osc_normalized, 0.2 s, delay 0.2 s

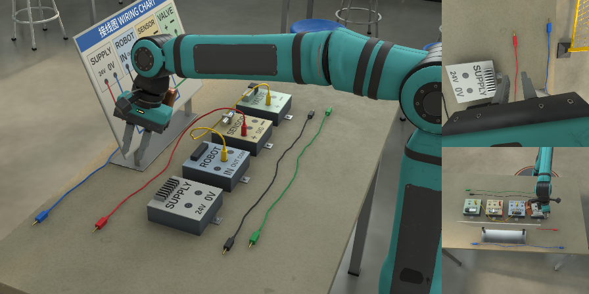R 675 21 153, 21 21 -96, 96 17 24, 25. Camera 40 865 835, 38 -75 -54, -89 -45 1

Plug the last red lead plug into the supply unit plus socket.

[0.052, 0.120, -0.153, 0.120, 0.121, -0.126, 0.55]
